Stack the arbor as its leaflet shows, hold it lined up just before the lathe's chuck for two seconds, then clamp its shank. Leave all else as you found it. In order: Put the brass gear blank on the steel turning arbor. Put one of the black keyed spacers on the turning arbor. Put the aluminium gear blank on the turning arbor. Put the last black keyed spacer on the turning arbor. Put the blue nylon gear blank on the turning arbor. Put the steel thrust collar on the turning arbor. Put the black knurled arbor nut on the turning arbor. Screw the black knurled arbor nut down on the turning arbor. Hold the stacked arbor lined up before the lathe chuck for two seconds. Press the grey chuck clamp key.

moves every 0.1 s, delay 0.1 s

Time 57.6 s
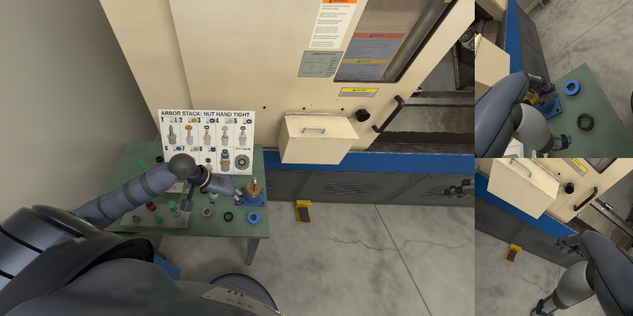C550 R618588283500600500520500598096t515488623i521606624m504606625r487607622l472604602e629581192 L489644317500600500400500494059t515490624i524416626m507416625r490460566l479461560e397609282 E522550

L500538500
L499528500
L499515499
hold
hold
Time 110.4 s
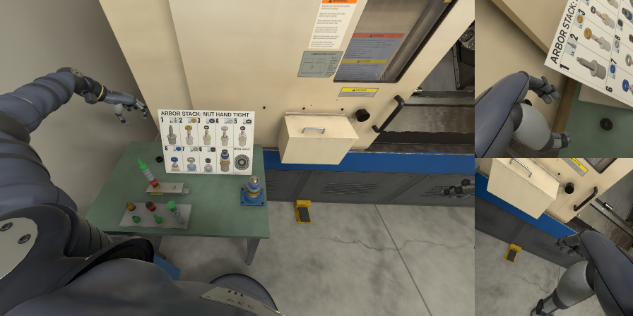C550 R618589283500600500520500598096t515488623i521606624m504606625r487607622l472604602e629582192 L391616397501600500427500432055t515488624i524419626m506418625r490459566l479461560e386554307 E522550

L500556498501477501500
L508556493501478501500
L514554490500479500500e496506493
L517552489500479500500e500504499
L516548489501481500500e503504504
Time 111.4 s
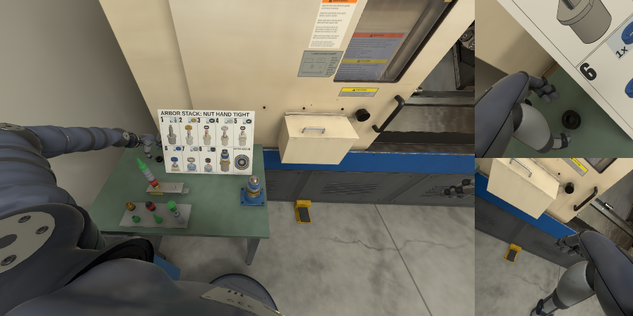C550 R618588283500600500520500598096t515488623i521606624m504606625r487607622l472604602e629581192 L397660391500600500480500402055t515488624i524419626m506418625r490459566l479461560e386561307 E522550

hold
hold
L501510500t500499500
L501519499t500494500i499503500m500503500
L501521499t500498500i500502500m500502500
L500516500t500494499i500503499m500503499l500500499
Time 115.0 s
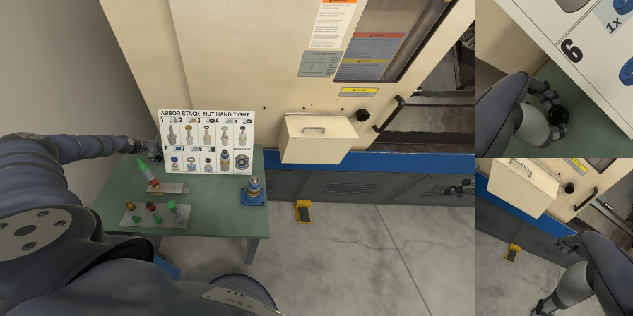C550 R618588283500600500520500598096t515488623i521606624m504606625r487607622l472604602e629581192 L397667391500600500480500402027t515475624i524434626m506433625r490459557l479460552e389569308 E522550

L487460507500515500500t502483496
L482455509500519500500t502481495i499511497m500508497r499499499e494494496
L482452510500522499500t502479494i498512496m500509497r499499499l500499499e500492502
L486449508500525499500t502478494m500510497
L494449502500527500500
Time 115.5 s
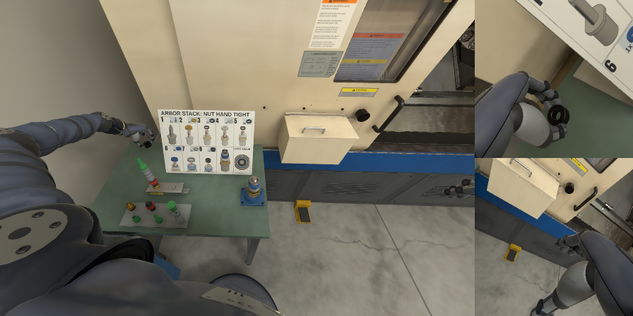C550 R618588283500600500520500598096t515488623i521606624m504606625r487607622l472604602e629582192 L390645395500600500450500413026t515475624i524434626m506433625r490458556l478459551e385563305 E522550

L504452494500528500500t503478494
L514455486500529500500
L523460481500528500500
L531464479500526500500
L540473481499522500500
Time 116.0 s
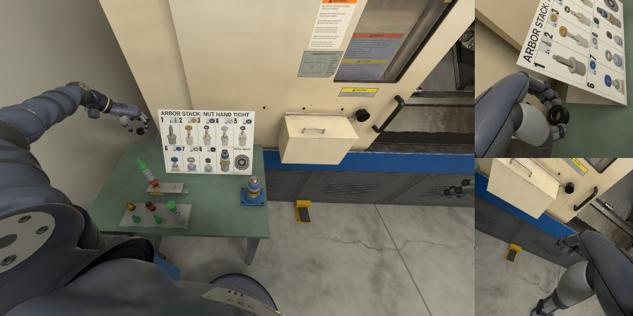C550 R618589283500600500520500598096t515488623i521606624m504606625r487607622l472604602e629582192 L396621390501600501414501449026t515475624i524434625m506433625r490457556l478458551e384558305 E522550

L547483485499516500500
L552492491499509500500
L554499494e501497504
L555503495e503497505
L554504494500498500500
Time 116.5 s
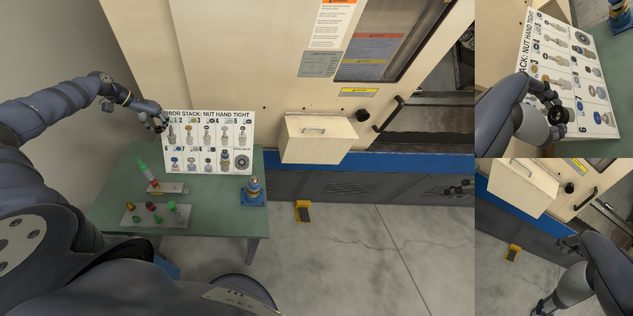C550 R618589283500600500520500598096t515488623i521606624m504606625r487607622l472604602e629582192 L422615384500600500405500468026t515475624i524434625m506433625r490457556l478458551e383555303 E522550

L552505491500495500500
L551506487500491500500
L550507482500487499500
L549507479500484499500
L546507476500482500500
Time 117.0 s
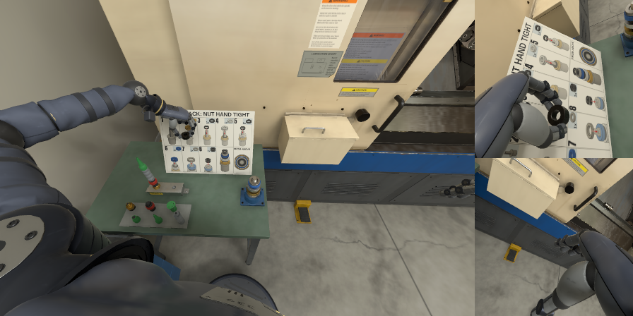C550 R618588283500600500520500598096t515488623i521606624m504606625r487607622l472604602e629581192 L449618378500600500411500454026t515475624i524434625m506433625r490457556l478458551e384555305 E522550

L544506474500481500500
L544507473500480499500
L544507473500479499500e513502515
L544508473500479500500e519504521
L545507474500478500500e525509526
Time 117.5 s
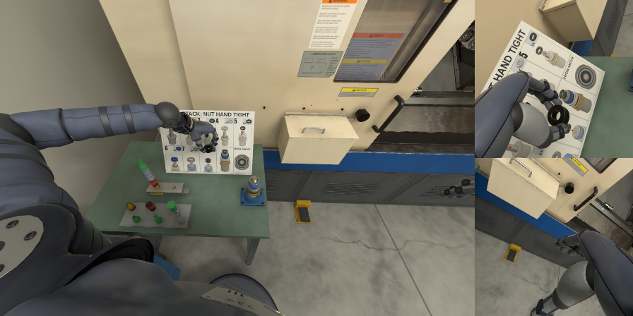C550 R618589283500600500520500598096t515488623i521606624m504606625r487607622l472604602e629582192 L474622364500600500433500426026t515475624i524434625m506433625r490457556l478458551e387556308 E522550

L545507474500478500500e533514530
L546506474500478499500e542514533
L546507473500478500500
L545507473500478500500
L544507474500479500500
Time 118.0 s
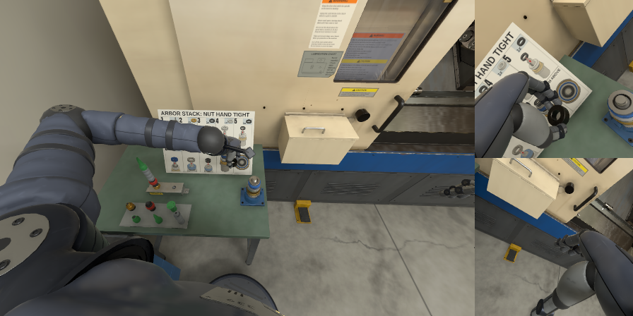C550 R618589283500600500520500598096t515488623i521606624m504606625r487607622l472604602e629582192 L498626349500600500468500405026t515475624i524434625m506433625r490457556l478458551e406563324 E522550

L541507475500481500500
L533505479500484500500e553515513
L524504484500488500500e541510507
L513502492500493501500
L504501497t504478494
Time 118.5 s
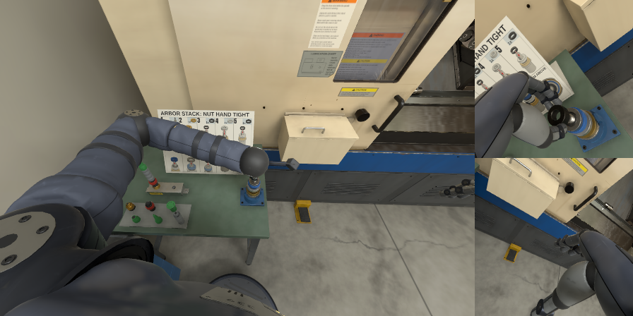C550 R618589283500600500520500598096t515488623i521606624m504606625r487607622l472604602e628582192 L516629339501600500496500400026t515475624i524434625m506433625r490457556l478458551e435573334 E522550

hold
hold
hold
Le497513496
Le495530490
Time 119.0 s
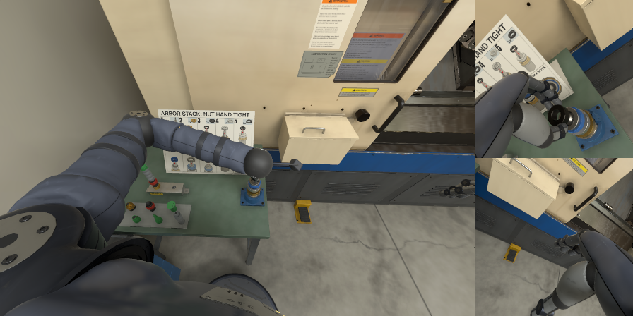C550 R618589283500600500520500598096t515488623i521606624m504606625r487607622l472604602e629582192 L516629339500600500497500400026t516475624i524434625m506434625r490457556l478458551e438573334 E522550

L500500500e496539485
Le497539483
Le499538481
Le501538479
Le503537477
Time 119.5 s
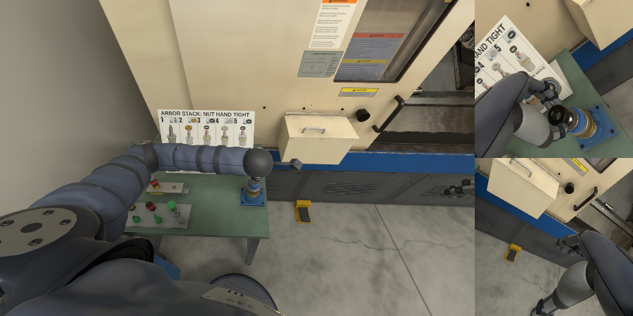C550 R618588283500600500520500598096t515488623i521606624m504606625r487607622l472604602e629582192 L516629339500600500497500400026t516475624i524434625m506434625r490457556l478458551e437592326 E522550

R500500500 Le505535476
Le508534473
Le510533471
Lt501478494e512531470
Le514529469
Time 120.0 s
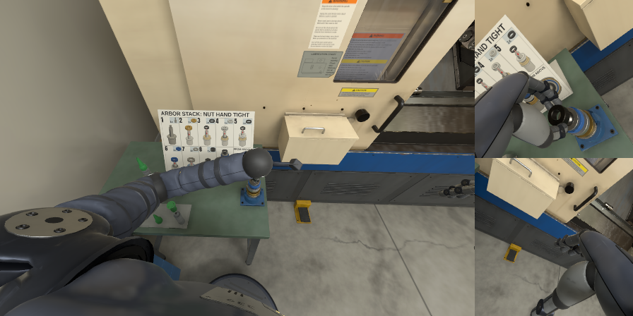C550 R618589283500600500520500598096t515488623i521606624m504606625r487607622l472604602e629582192 L516629339500600499497499400026t516475624i524434625m506434625r490457556l478458551e440610312 E522550

Le511520477
hold
hold
hold
L499504501501500499500
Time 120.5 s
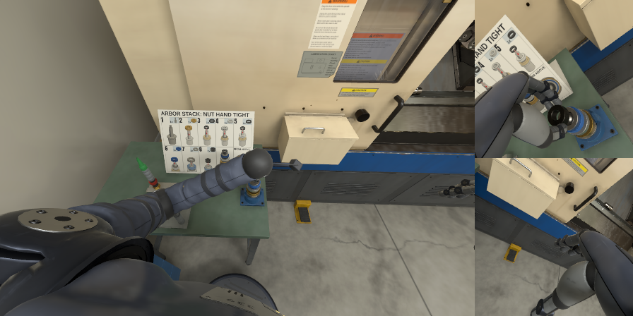C550 R618589283500600500520500598096t515488623i521606624m504606625r487607622l472604602e628582192 L516630338500600500497500400026t515475624i524434625m506433625r490457556l478458551e445619303 E522550

L499508502
L499508501
L500506500
L500506500
L500506500500501500500
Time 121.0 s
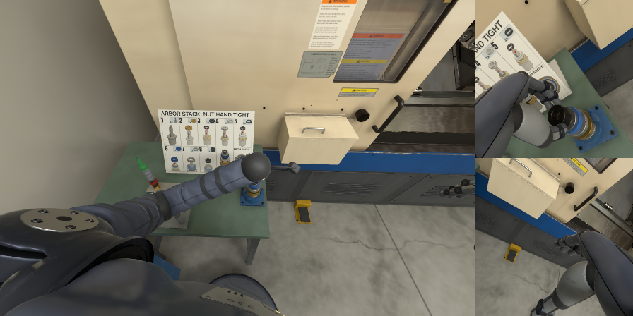C550 R618589283500600500520500598096t515488623i521606624m504606625r487607622l472604602e629582192 L516633339501600501497501400026t515475624i524434625m506433625r490457556l478458551e443619302 E522550

L500503500500508500500
L500501500500516500500
L500501501500527500500
L499501501500536500500
L499501501500544500500
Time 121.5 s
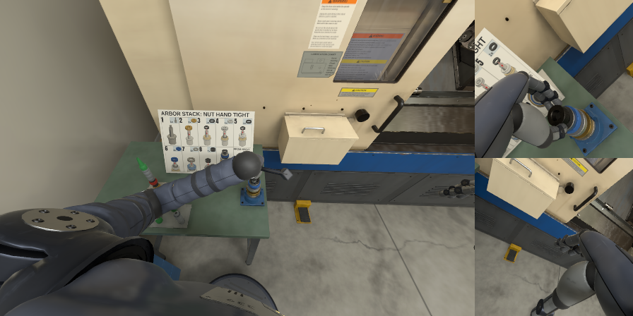C550 R618589283500600500520500598096t515488623i521606624m504606625r487607622l472604602e628582193 L516634339500600500467500405026t515475624i523435625m506434625r490457556l478458551e436618303 E522550

L500501500500549500500
L499501500500551499500
L499501501500551499500
L499500501500551499500
L499500501500551499500
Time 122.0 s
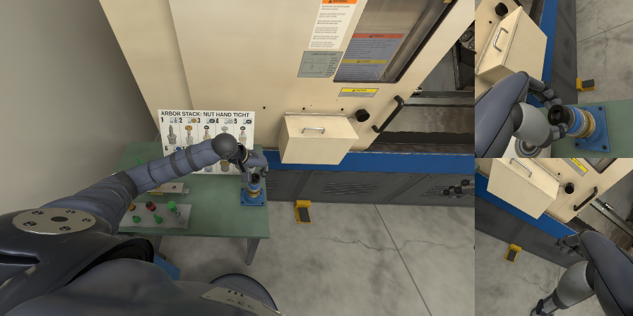C550 R618589283500600500520500598096t515488623i521606624m504606625r487607622l472604602e629582192 L516634339500600501406500467026t516475624i524434625m506434625r490457556l478458551e419605310 E522550

L499500501500551499500
L499500502500551500500
L500500502500551500500
L500500501500551500500
L500500501500551500500
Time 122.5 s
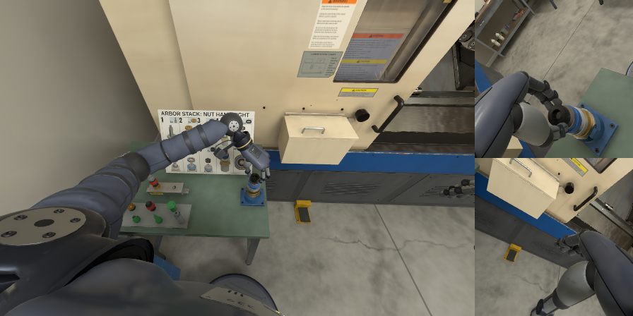C550 R618589283500600500520500598096t515488623i521606624m504606625r487607622l472604602e629582193 L516634339500600500417500556026t516475624i524434625m506434625r490457556l478458551e426597321 E522550

L500500501501552500500
R500500500 L501500501501552500500
L501500501500550501500e541478515
L501500501500542501500e532472515
L501500501500532501500t499478493i499512497m499509496e522473512
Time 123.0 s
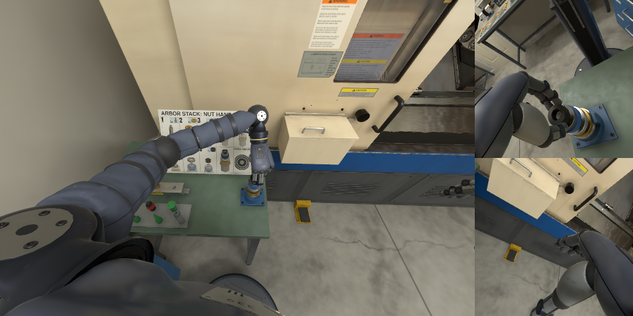C550 R618589283500600500520500598096t515488623i521606624m504606625r487607622l472604602e629582192 L516634339501600500494500600026t517475624i524434625m506433625r490457556l478458551e448589329 E522550

L500500501500518500500
L501499501500507500500
hold
hold
L500500500501498500500t500484496i499509498m500508498e496497501
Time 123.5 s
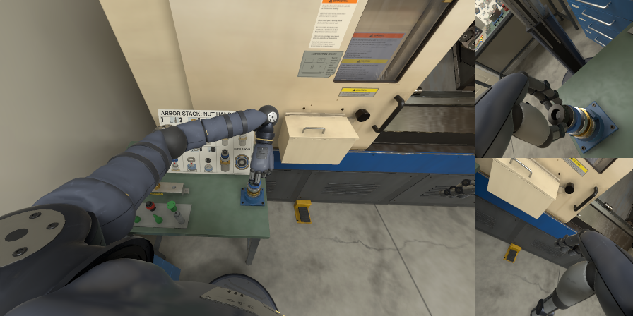C550 R618588283500600500520500598096t515488623i521606624m504606625r487607622l472604602e629582192 L516634339501600500517500599026t516474624i525433626m506433625r490457556l478458551e454582332 E522550

L500500499501494500500t500495499i500503499m500503499e493494503
L500500500500484500500t500501500i500499500m500499500e486495502
L500500500499472500500t501502500i500497500m500498500
L499500500499459500500t501503500i499497500m500497500
L498500500500450500500t501503500i499497500m500497500
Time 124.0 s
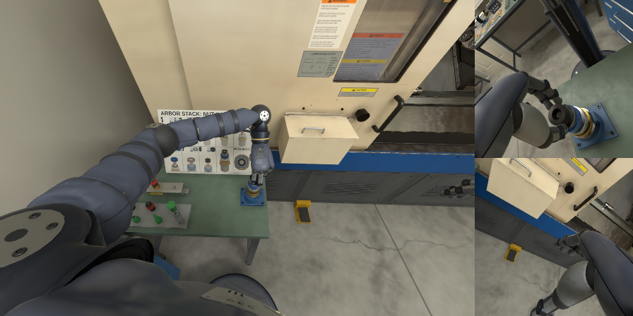C550 R618589283500600500520500598096t515488623i521606624m504606625r487607622l472604602e628582192 L516634339500600500485500599031t515477624i525431626m506431626r490457556l478458551e447581332 E522550

L498499500500445499500t500502500i500498500
R499500500 L499499500500444499500i500498500r500500503l500501503
L499500500500445499500t499500500r500501504
L500500499499447499500r500502507l501502506
L500499499499451499500l500501504e469494489
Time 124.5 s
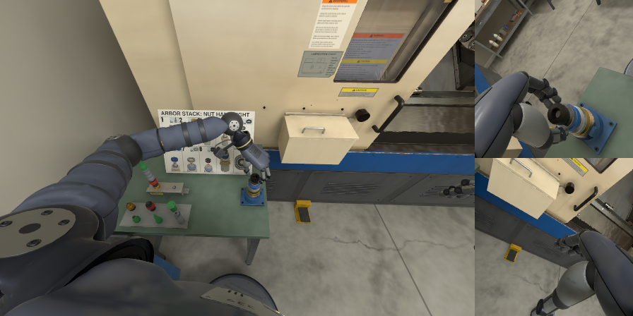C550 R618589283500600500520500598096t515488623i521606624m504606625r487607622l472604602e629582192 L516634339500600501409499541036t515479624i524428626m506428626r490458559l478459553e424586326 E522550

L500500500500455499500r500499503l500500503
L501500500500457499500i499501500r500500502l500500502
L501501498500457500500r500500502
L500500499500456500500l501500501
L501500500500452500500r500501501l501500501
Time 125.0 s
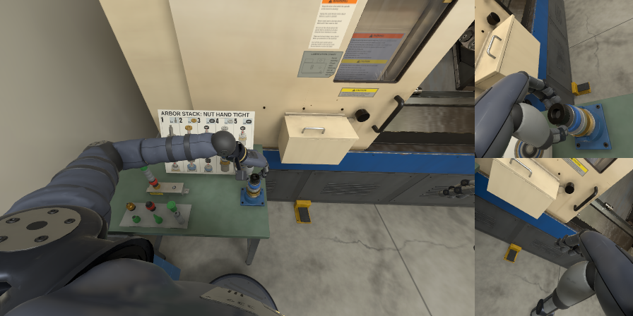C550 R618589283500600500520500598096t515488623i521606624m504606625r487607622l472604602e629582192 L516634339500600500408500460035t515479624i523428626m506428626r490459565l478460558e414587321 E522550

L501500500500447500500
L501500500500444500500
L500500500500445500500e547529498
L500500500500453501500
L500500500499464501500
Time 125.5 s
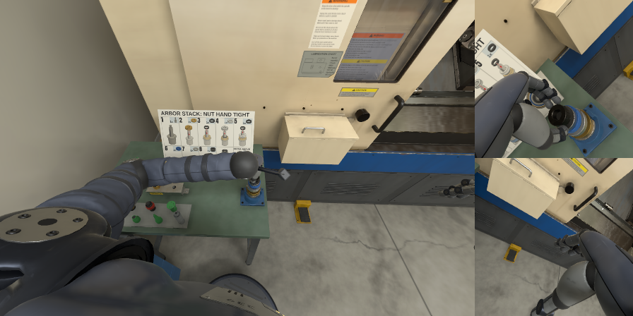C550 R618589283500600500520500598096t515488623i521606624m504606625r487607622l472604602e629581192 L516634339502600501480501402035t515479624i523429626m506428626r490460566l479460559e428601318 E522550

R500499500 L499501499499479501500
L499501499
hold
L500500500500500501500
hold
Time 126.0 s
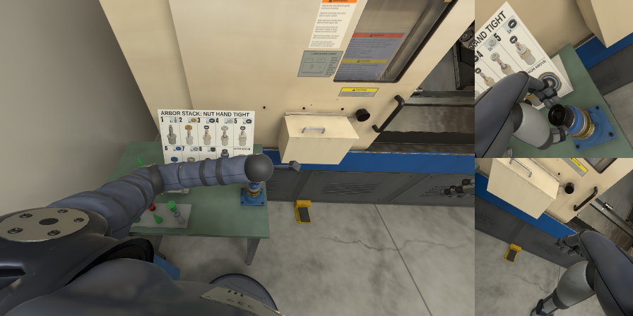C550 R618588283500600500520500598096t515488623i521606624m504606625r487607622l472604602e629581192 L516634339501600500506500400035t515479624i523429626m506428626r490460566l479460559e438606317 E522550

Lt500497500i500504500m500503500
L500500500500502500500t500495500i500506500m500506500
L499500500500504500500t500495500i500506500
L499500500500514500500t500501500i500506500m500506500
L499500500500526500500t500492498i500505498m500504498e474485505
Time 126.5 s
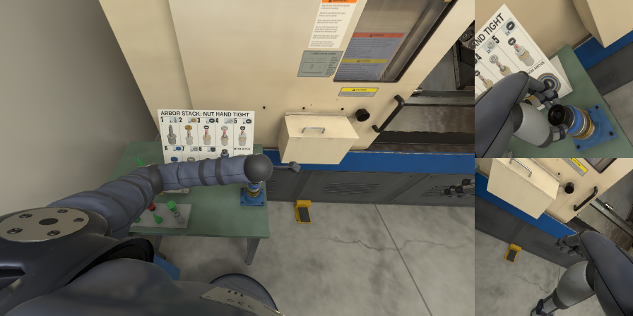C550 R618588283500600500520500598096t515488623i521606624m504606625r487607622l472604602e629581193 L516634339501600500501500400029t515476625i524433626m506433626r490460566l479460559e438605317 E522550

L499500500500539500500t501480495i499509497m500508496r500500497l500500498
L500500499500549500500t502470490i498513495m500511494
L499499499501554500500t502471490i498514495m500512495r500500497l501500497
L499499499500556499500t502471490i498515495r500500497e465466505
L500499499500553499500m500513495l501499498e476458512
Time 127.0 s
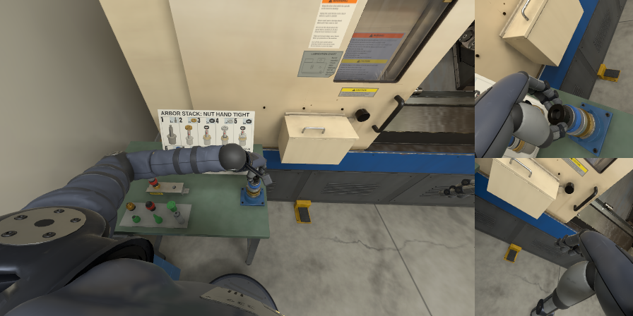C550 R618588283500600500520500598096t515488623i521606624m504606625r487607622l472604602e629581192 L516634339499600501427500431025t516474624i524434625m506434625r490460563l479460556e420595319 E522550

L500499499500548499500t501473491r500500497l500500498e488451518
L499499500500544499500l500500498e499453519
L499499501500540499500r500499497l500500498
L499499501500538500500
L499499500500540500500t503473490r500499498l500499498
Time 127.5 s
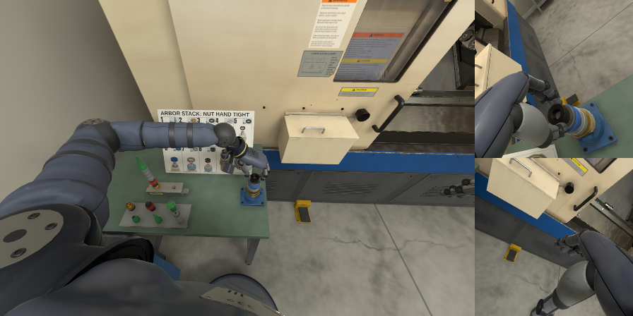C550 R618588283500600500520500598096t515488623i521606624m504606625r487607622l472604602e628581192 L516634339500600501400500507025t515474624i525434625m506434625r490460558l479460553e414574327 E522550

L499499500500545500500
L500499500500549500500e535502512
L500499500500552500500i497516495r500499499l500499499
L500499500500554500500
L500498500500555500500
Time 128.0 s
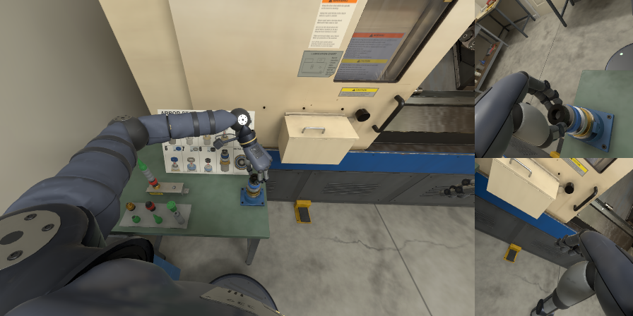C550 R618588283500600500520500598096t515488623i521606624m504606625r487607622l472604602e629581192 L516634339501600501442500581025t515474624i525434625m506433625r490459556l478458551e430575332 E522550

L500498500501553501500t503473491r499498499e549489508
L500498500501544501500
L500498500501531501500
L499498500500516500500e513494501
hold
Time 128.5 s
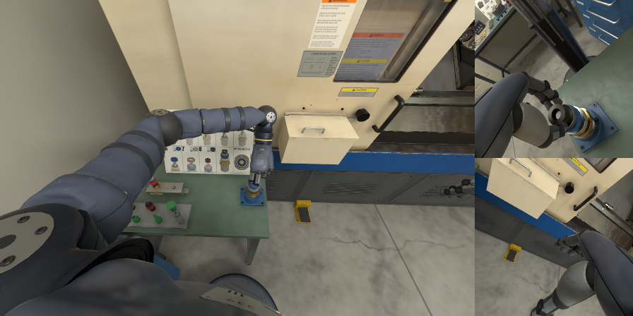C550 R618589283500600500520500598096t515488623i521606624m504606625r487607622l472604602e628581192 L516634339501600500515500599025t516474624i525434625m506434625r489457556l478458551e451573335 E522550

L499498500
hold
Lt501480494i498511497m500510496
L500499500501498500500t500494499i499503499m500503499
L499499500501494500500t500501500i500499500m500499500
L499499500500483500500t500502500i500498500m500498500
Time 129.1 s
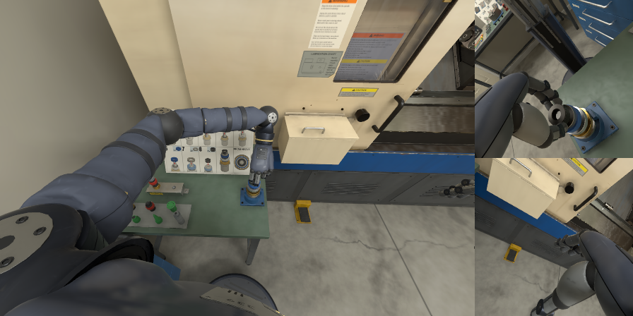C550 R618589283500600500520500598096t515488623i521606624m504606625r487607622l472604602e628582192 L516635339501600500516500599026t516475624i524433626m506433625r489457556l478458551e452572335 E522550

L500500500499470500500t501503500i500497500m500497500
L500501500499457500500t501504500i500496500m500496500
L499501500500449500500t500503500i499497500m500497500r500501502l500501501e452502494
L498500500500445499500t499501500r500502506l501502505
L499499499500446499500r500501504l501502504
